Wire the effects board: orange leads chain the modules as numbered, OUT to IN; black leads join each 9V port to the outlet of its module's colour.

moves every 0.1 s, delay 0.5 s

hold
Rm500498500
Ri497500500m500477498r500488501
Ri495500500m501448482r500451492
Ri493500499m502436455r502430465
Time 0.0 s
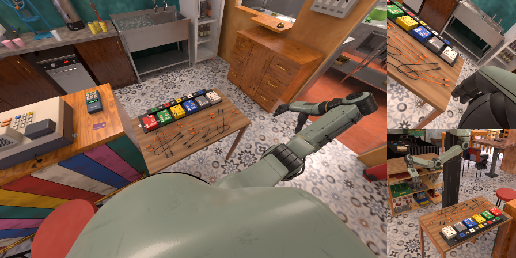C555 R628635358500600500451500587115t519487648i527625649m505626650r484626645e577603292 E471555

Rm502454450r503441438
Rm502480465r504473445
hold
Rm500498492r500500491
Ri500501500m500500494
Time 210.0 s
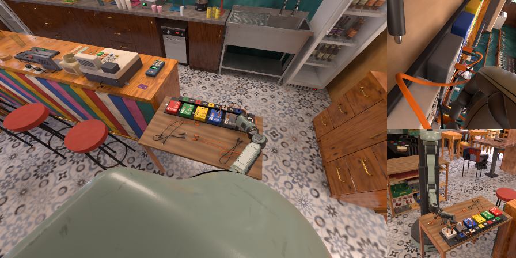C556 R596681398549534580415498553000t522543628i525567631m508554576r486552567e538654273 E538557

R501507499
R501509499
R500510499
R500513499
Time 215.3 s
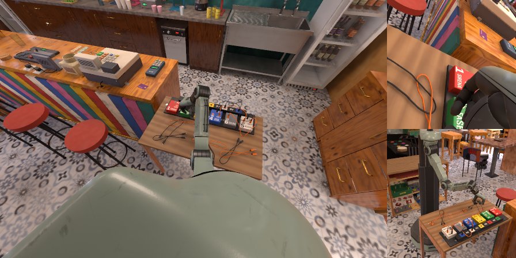C557 R492672396511599497422511562008t522537629i524576630m508552590r487548580e512643303 E538557

R505506489498506504500
R509511480498510506500
R511516472497514509500
R512519468497516510500
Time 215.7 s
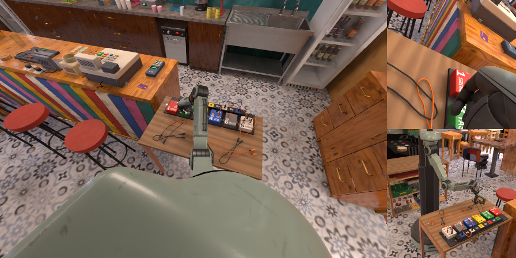C557 R490672396510599496422510561008t522537629i524576630m508552590r487548580e511643304 E538557

R512518470497516510500
R509514477498512508500
R506509485499507505500
R503504493499503502500
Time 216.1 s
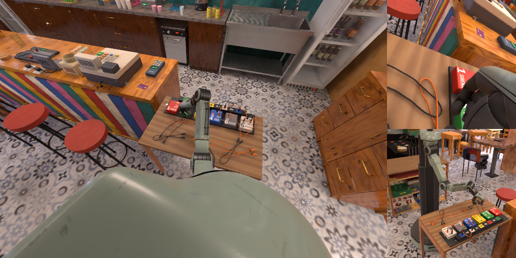C557 R492675391504600493427507568008t522537629i524576630m508552590r487548580e513646298 E538557

hold
hold
R497504499
R494509498
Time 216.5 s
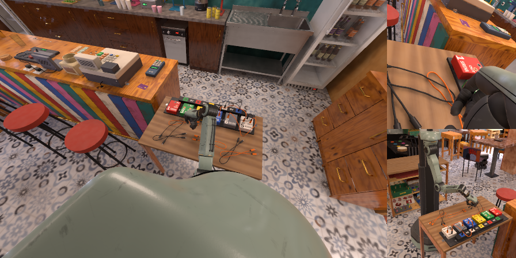C556 R496682379487599491444500583008t522537629i524576630m508552590r487548580e516655282 E538557

R489515497
R485520496500499500500
R484523495
R485523496501499500500
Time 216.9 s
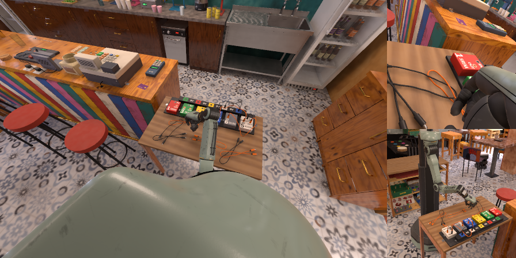C557 R497683377485598490446500584008t522537629i524576630m508552590r487548580e516656279 E538557

R488520497
R493517497
R497513498
R499510500
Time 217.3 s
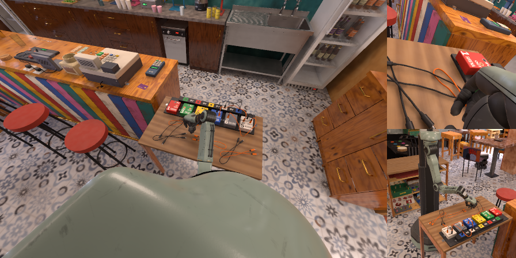C557 R492689376485598490445500584008t522537629i524576630m508552590r487548580e514657277 E538557

R500507500
R500505500
hold
hold
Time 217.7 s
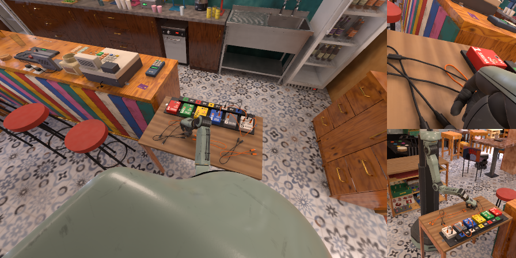C557 R487698374485598490444500583008t522537629i524576630m508552590r487548580e513658273 E538557

hold
hold
R500499498
hold
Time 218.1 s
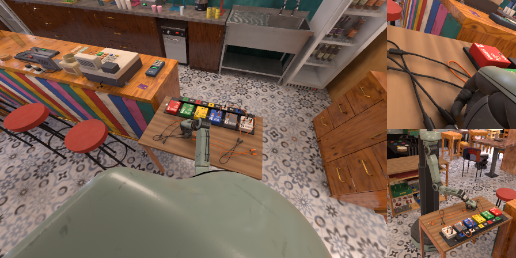C557 R487702374485598491445500583008t522537629i524576630m508552590r487548580e513658272 E538557

R500500498
hold
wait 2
Rt500503500i500497500
Rt500505500i500495500
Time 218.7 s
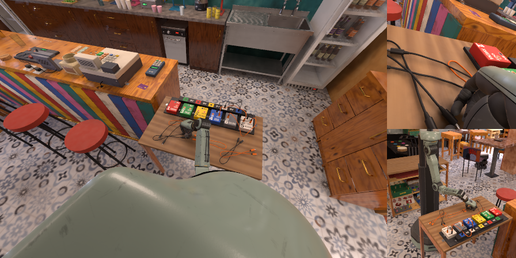C557 R487702374485598491445500583008t522537629i524576630m508552590r487548580e513658272 E538557

hold
Rt500503500i501495500
Rt500498500i500499500
Rt500500498i500498498m500500499r500500498
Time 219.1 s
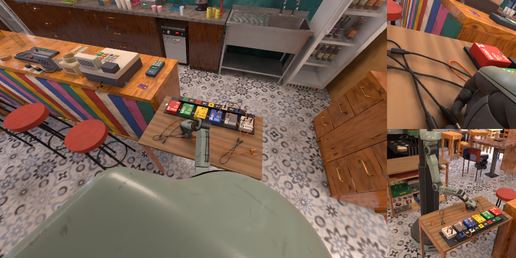C557 R487702374485598491445500583008t522537629i524576630m508552590r487548580e513658271 E538557

Rt501504497i501496497m500499496r500500496
Rt501506497i501494497
Rt501506498i501494498m500500496r500500496
Rm500500496r500500497
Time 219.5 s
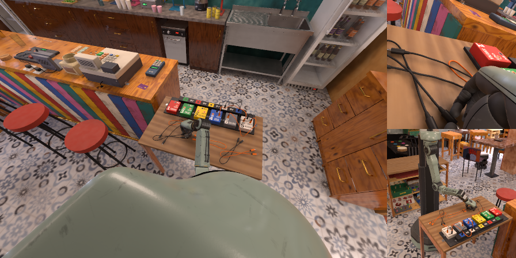C557 R487702374485598491445500583002t522541629i524571631m508552590r487548580e513658271 E538557

Rt500506498m500500496r500500497
Ri501494498m500500496r500500497
Rm500500496r500501497
R500499500t501507498m500500496r500501497
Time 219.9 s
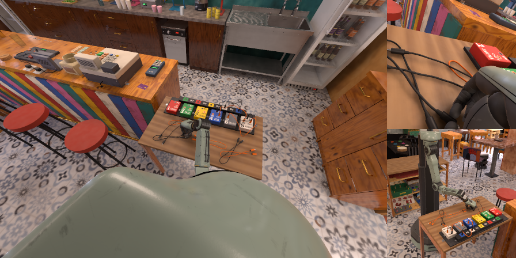C557 R487702374485598491445500583000t523542627i525568629m508552587r487548577e513658271 E538557

R501496500m500500497r500501497
R500490501500498500500m500501497r500501497
R498485503500494500500
R496485507500487500500
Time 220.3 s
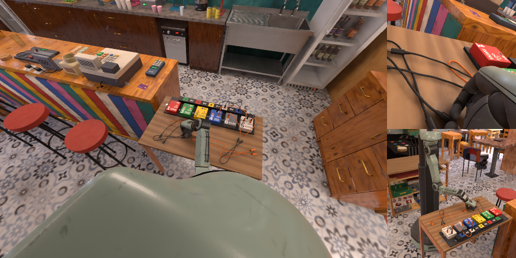C557 R487702374485598491445500583000t522542628i525568629m508552582r487548573e513658272 E538557

R494489511500480500500m500501499r500502499
R492494514499475500500
R490499516499472500500
R491504514500474500500
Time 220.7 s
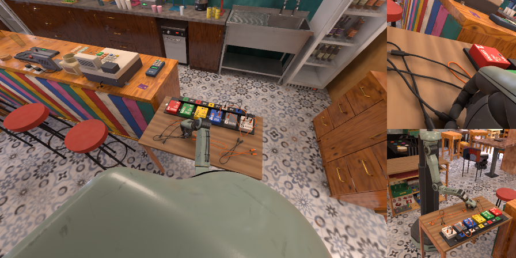C557 R487700374485598491444500583000t522543628i525568630m508552577r487550569e513658272 E538557

R494508510500481500500
R497510506500488500500
R498511502
R499510500
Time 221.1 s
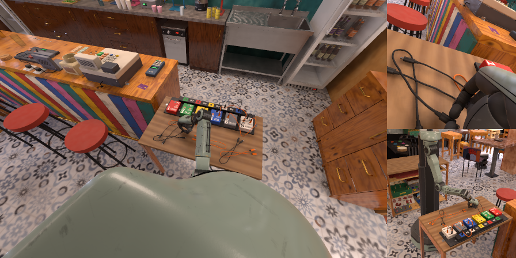C557 R484695378489599487423500564000t522543629i525568630m508554576r487552567e513653285 E538557

R500508500501500500500
hold
R500502500500500500500
R500501500
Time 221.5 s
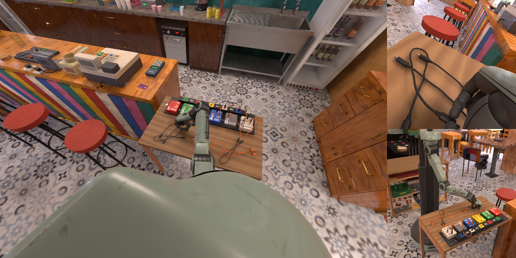C557 R482698382494598483407501537000t522543629i525568630m508554576r487552567e513646299 E538557

hold
hold
Rt500503498i500497498
Rt500500501i500499500
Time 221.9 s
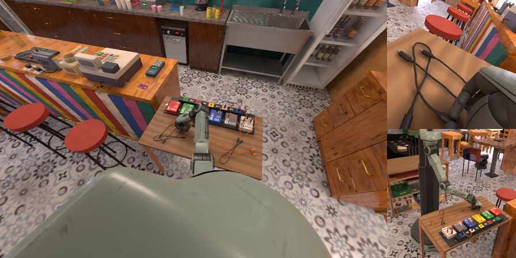C557 R481702383494599484407500536000t522543629i525568630m508554576r487552567e513645300 E538557

Rt500499500i500501500
Rt500499500
Rt500499500i500502500
Rt500498500i500502500
Rt500494500i499506500m500500501r500500501
Rt500494500i499507500m500499506r500498505
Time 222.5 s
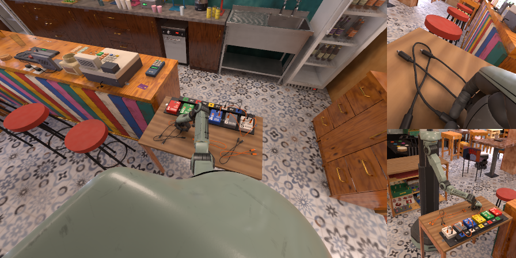C556 R481702383494599484407500536000t522542629i524568630m508554576r487552567e513645300 E538557

Rt500496500i499505500m500498509r500499506
Rt500499500m500498509r500499506
Rm500500507r500499506
Rm500501505r500498505
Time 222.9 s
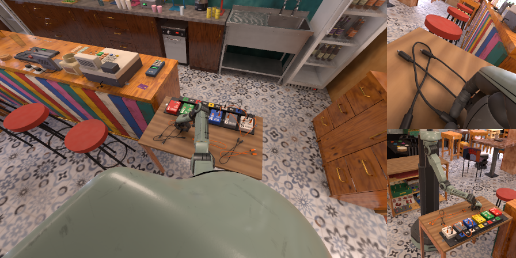C557 R481702383494599484407500536002t522541628i524571630m508554576r487552567e513645300 E538557

Rm500500503r500498504
Rm500500502
Rr500500502
R500497500t500499500i500501500r500500501
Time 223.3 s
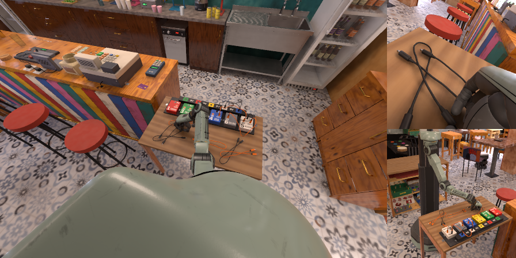C557 R481702383494599484407500536009t522536628i523577630m508551585r487550574e513645300 E538557

R500493500
R500488499500502500500
R501481498499506500500
R501478497499513501500
R501480495498521501500
